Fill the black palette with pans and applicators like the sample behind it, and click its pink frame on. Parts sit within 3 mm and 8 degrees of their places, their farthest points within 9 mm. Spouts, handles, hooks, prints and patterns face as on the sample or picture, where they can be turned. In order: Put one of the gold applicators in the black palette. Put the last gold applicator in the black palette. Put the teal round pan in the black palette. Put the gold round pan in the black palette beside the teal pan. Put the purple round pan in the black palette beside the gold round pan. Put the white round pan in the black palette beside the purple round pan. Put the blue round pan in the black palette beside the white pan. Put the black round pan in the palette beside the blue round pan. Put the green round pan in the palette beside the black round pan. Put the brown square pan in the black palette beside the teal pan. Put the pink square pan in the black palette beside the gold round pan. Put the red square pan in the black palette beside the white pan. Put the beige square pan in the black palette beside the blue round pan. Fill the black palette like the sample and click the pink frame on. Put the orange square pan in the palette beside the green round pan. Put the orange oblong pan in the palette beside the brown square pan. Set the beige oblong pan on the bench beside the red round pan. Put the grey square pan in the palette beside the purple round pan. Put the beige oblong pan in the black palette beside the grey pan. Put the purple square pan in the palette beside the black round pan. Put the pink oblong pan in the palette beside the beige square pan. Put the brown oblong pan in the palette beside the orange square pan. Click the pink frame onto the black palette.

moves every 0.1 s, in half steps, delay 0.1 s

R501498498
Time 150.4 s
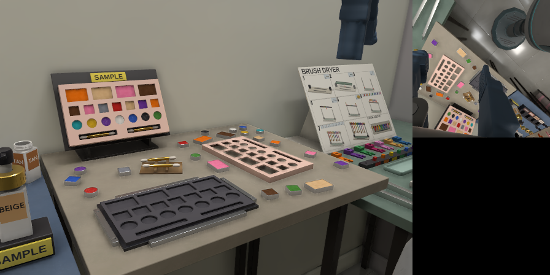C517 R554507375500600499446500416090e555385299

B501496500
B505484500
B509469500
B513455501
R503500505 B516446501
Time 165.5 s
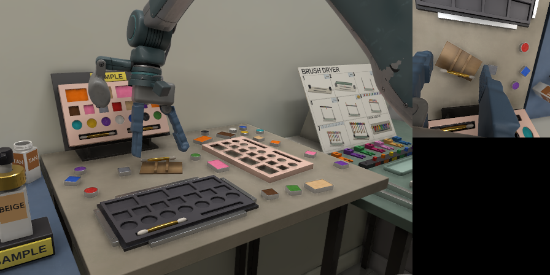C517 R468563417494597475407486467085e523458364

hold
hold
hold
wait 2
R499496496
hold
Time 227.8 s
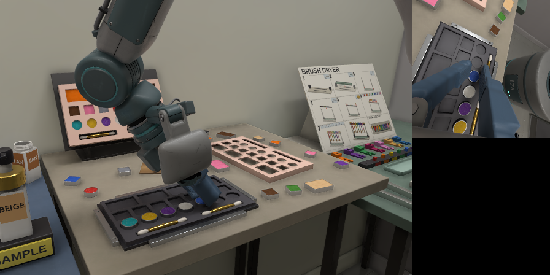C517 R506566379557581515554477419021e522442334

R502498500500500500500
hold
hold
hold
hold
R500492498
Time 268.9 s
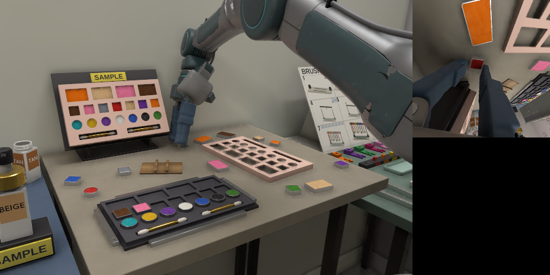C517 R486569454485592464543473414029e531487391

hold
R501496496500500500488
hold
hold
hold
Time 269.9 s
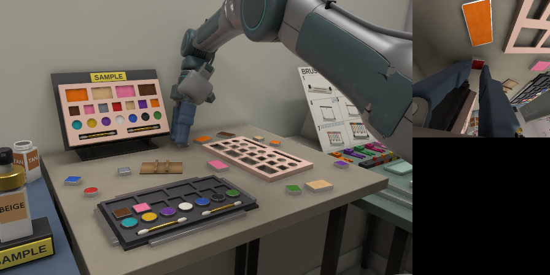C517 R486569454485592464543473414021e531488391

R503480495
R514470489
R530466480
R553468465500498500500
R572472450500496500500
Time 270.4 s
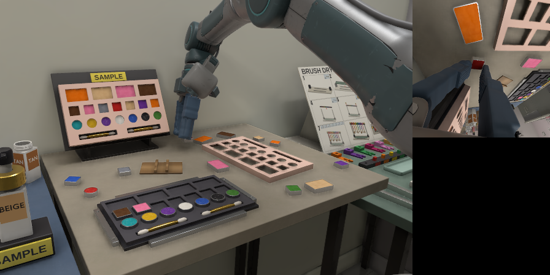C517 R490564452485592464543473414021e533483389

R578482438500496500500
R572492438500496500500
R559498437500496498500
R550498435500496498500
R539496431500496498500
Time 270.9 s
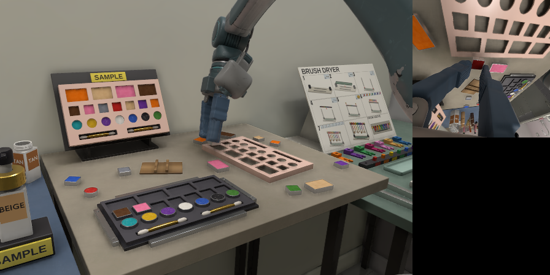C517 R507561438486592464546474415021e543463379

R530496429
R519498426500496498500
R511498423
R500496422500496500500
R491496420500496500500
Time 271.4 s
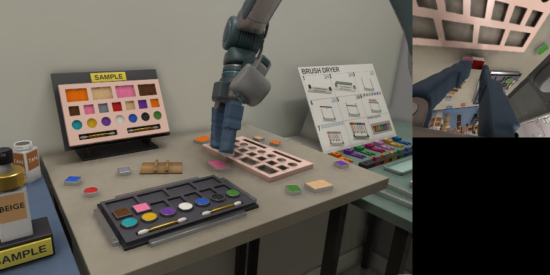C517 R513561419487592464548474416021e547451367

R481496418
R472498416498496500500
R461498415498496500500
R452498411498496500500
R440500410500496500500
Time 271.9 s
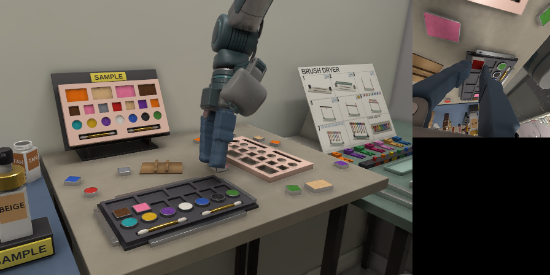C517 R506561399489592463551473418021e545443355

R435504408
R438506420
R446506435498498500500
R461506456
R475504471
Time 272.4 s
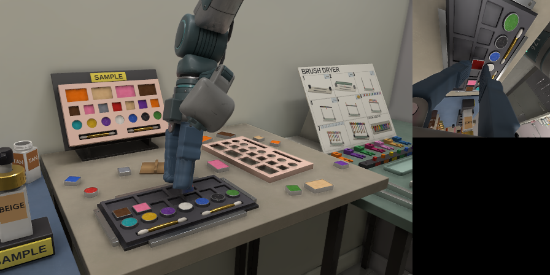C517 R492563379490592463553473419021e539439345

R489500486
hold
hold
hold
hold
hold
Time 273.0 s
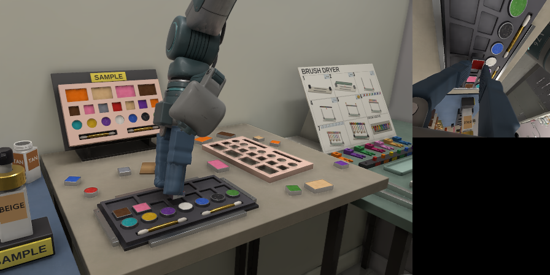C517 R489564377490592462553473420021e538439344

R502498500
hold
hold
R500498498
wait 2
R501502498
R503508495
R503510495
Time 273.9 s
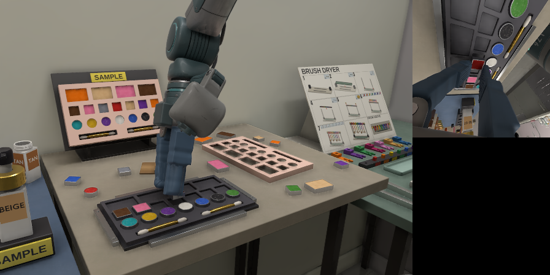C517 R489564377490592463553473420021e538440345

R503510497
R501508498
hold
R501500498
hold
hold
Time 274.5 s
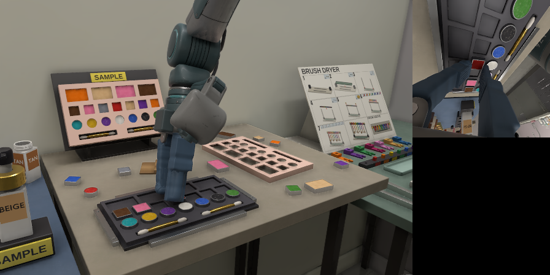C517 R490566377490592462553473420021e537440346

R500498498500500500510
R500498498500500500504
hold
hold
R500498498
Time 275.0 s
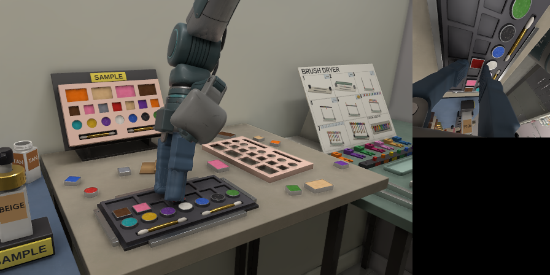C517 R490566377490592462553473420025e537440346

R501488498
R505478505502498500504
R512470518501498498500
R527472543503496495500
R544482574506496490500
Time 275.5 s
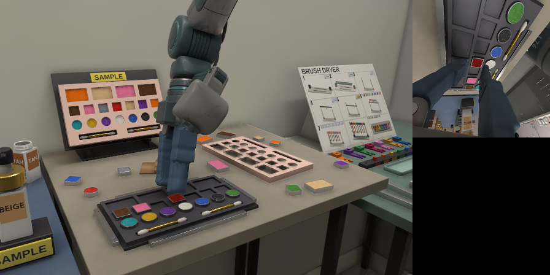C517 R491562380491592463553473420029e538440345

R558492595507494488500
R561496603507494486500
R561498603509494486500
R559498601509494486500
R559498601511492487500
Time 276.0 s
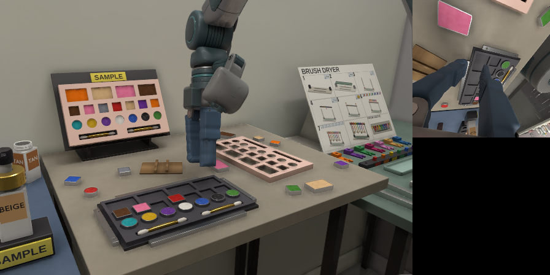C517 R505561404503595468554472421029e540444354

R561498603511492487500
R561498603511494487500
R561500603509494486500
R559500603509494486500
R559498603511492487500
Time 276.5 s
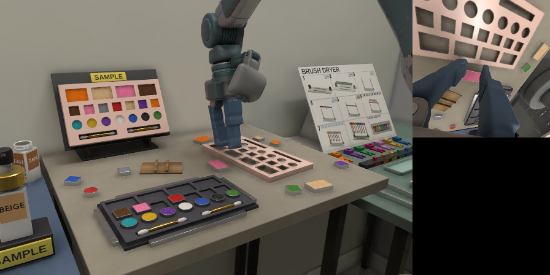C517 R520561431515596475556472422029e542452367

R561498601511492487500
R561498601511492487500
R559504603511494487500
R559510603511494487500
R555514594512494489500
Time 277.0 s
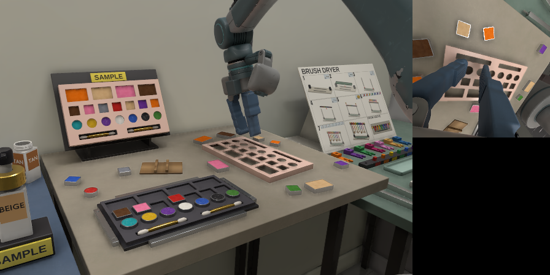C517 R535562457526595484557472423029e544464380

R547514577510494489500
R534508556508494492500
R521506536
R510502518503498497500
hold
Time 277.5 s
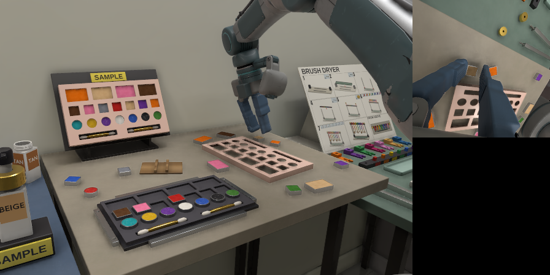C517 R544565473532594490558472424029e546477390

hold
hold
R501498498
R501502498
R502508500
R501512498502498500500
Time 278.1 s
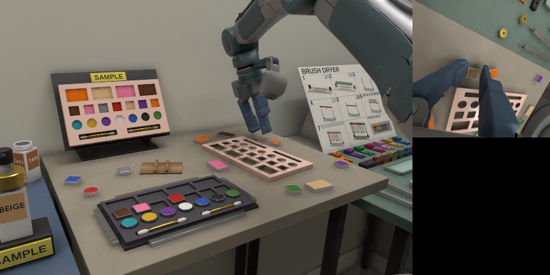C517 R544565474533594491558473424029e545478390

R501514498
R501508498
R501504498
R501500498
R501500496500500500489
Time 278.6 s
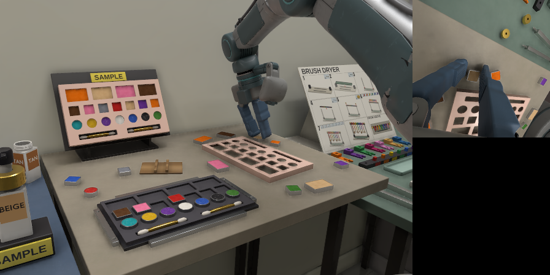C517 R545568474533594492559473424029e545478391

hold
hold
hold
hold
hold
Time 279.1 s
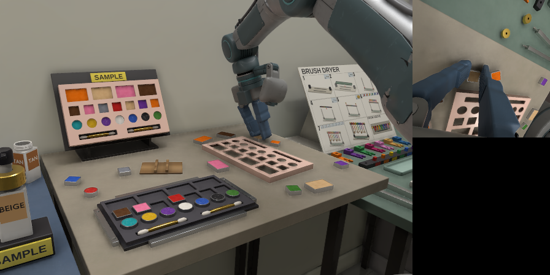C517 R545569474533594492559473424022e545479391

R500496498500500502495
R500494498
R501488498500500500500
R501480494
R494472483
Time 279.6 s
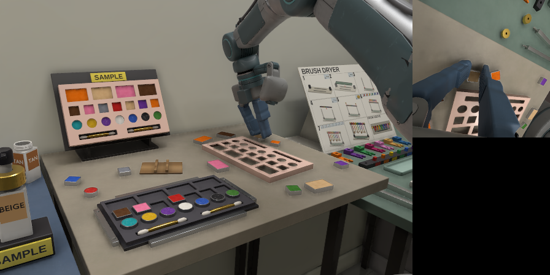C517 R545568474533594492559473424021e546478391

R486466468
R474466440500502500500
R464472416
R456484401500502500500
R454492402500504500500
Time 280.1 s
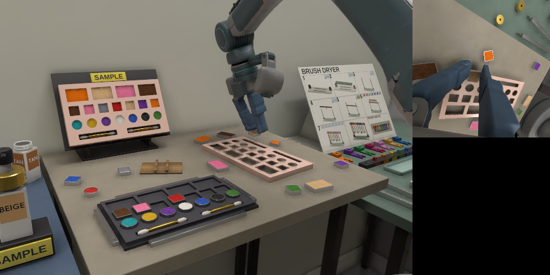C517 R539561461533594492559473423021e544467383

R454498402
R455496404
R454496402498502500500
R454496402
R456498401498504500500
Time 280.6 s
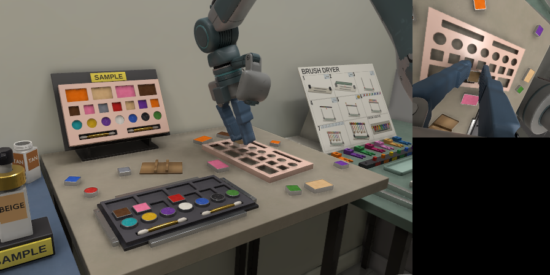C517 R527561437533594492557473422021e540453368

R454498402
R454498402
R454496402498502500500
R457496403498504500500
R457498403
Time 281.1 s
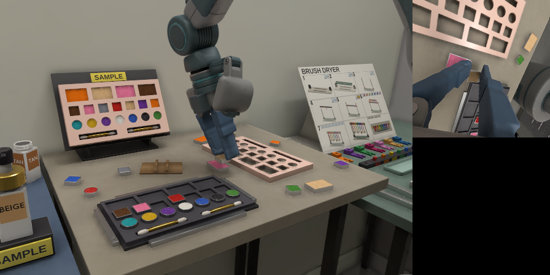C517 R515561413533594491555473421021e536445354

R455504404
R455510406499502502500
R462512417
R470508433498504500500
R479506456
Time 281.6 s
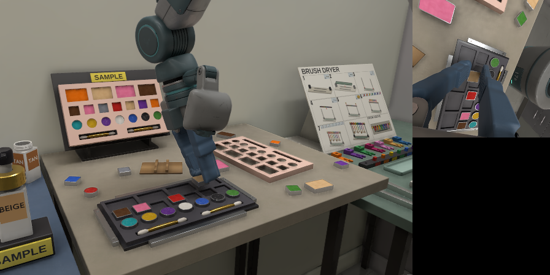C517 R505563390532594490554473420021e533440343

R487504472
R495502487500500502500
hold
hold
hold
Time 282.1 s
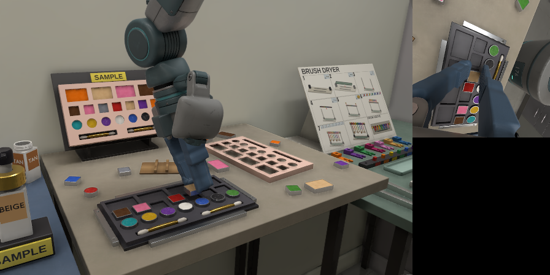C517 R502564385532594490553473420021e532440340

R502502500
R501506498
R501508498
R500506498
R501506498
R501504498
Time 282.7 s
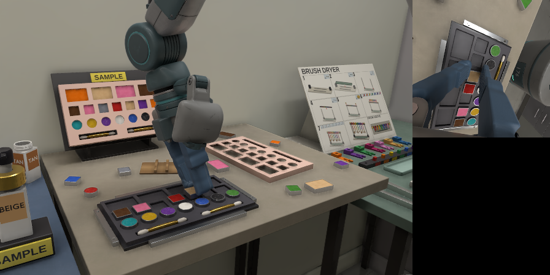C517 R502566385532594490553473420021e531441341

hold
hold
hold
R500498498500500500510
R500498498500500500504
R501494498
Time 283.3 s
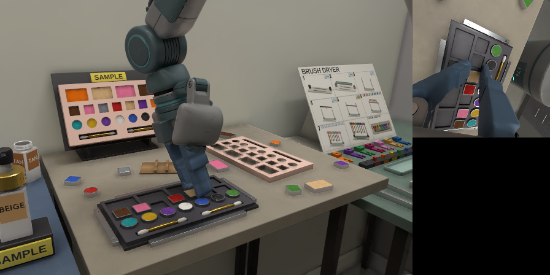C517 R502567385532594490553473420022e531441342

R501486498
R509478502500500500503
R521470509
R546472522501502498500
R574480536503502497500
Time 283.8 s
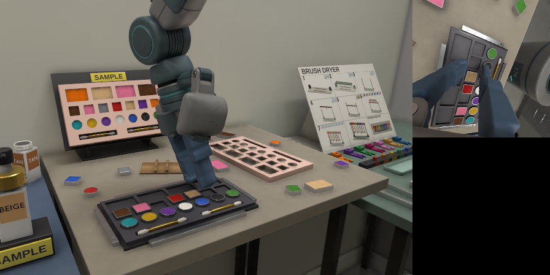C517 R505562387532594490553473420029e533439340

R595492545503502495500
R601496552505500495500
R601498552504500493500
R600498550504502493500
R602498550504502493500
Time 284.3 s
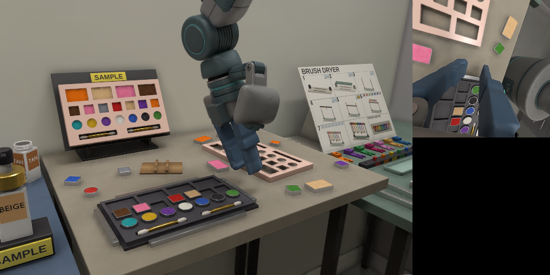C517 R528561399535593492551473418029e542437343

R603498552505502495500
R601498552505500495500
R601498552504500493500
R600496550504500493500
R601496552504502493500
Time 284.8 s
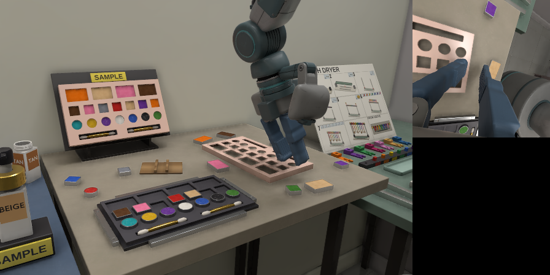C517 R554561412539592493549473417029e551438348

R601500552505502495500
R601508552504502493500
R593510546504500493500
R577510539505500495500
R556508528
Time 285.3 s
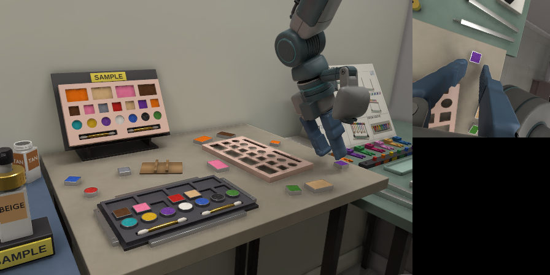C517 R578563425543590495547473416029e559441356

R537506518503500497500
R521504509
R507500503501500498500
hold
hold
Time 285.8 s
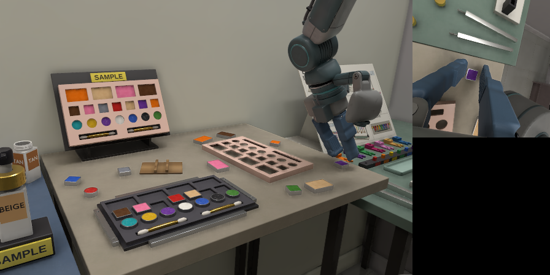C517 R585564429544590496546474415029e562443360

hold
R501504498
R501512498500498500500
R501514498
R500510498
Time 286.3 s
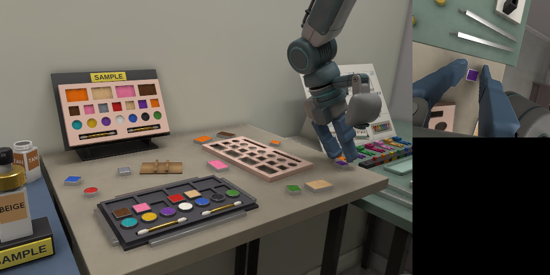C517 R585566429545589497546474415029e562444361

R500506498
hold
R501500498
hold
R501498498500500500489
hold
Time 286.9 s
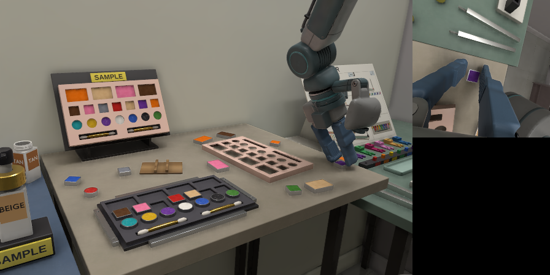C517 R585568429545589497547474416029e562444362

hold
hold
hold
R500496498500500500495
hold
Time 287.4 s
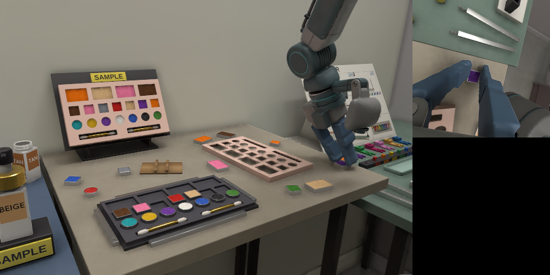C517 R585568429545589496547473416021e562444362

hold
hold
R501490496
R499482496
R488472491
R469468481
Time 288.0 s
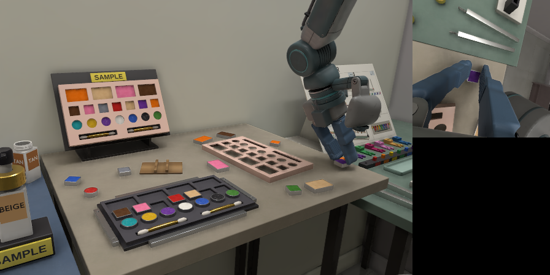C517 R585566429545589496547473416021e562444361

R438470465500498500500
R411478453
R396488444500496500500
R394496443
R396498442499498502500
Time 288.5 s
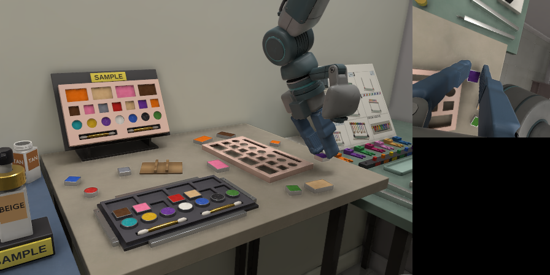C517 R568561421545589498548474416022e556439353

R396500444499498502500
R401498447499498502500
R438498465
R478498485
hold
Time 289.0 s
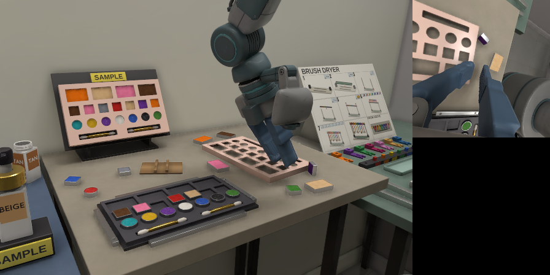C517 R544561408545589499550474417016e546438346

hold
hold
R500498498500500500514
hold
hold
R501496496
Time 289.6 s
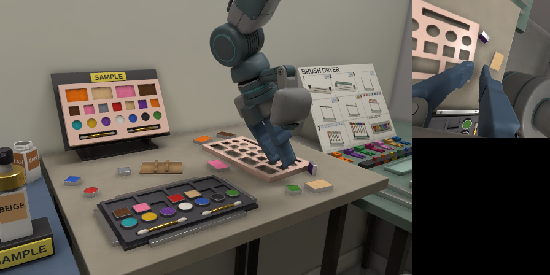C517 R545561408545589498550473417019e546438346

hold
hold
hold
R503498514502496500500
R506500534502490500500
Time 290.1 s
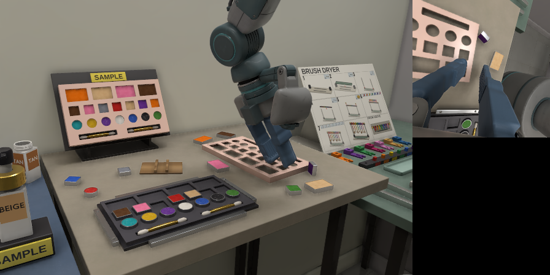C517 R545561408545589498550474417030e547438346

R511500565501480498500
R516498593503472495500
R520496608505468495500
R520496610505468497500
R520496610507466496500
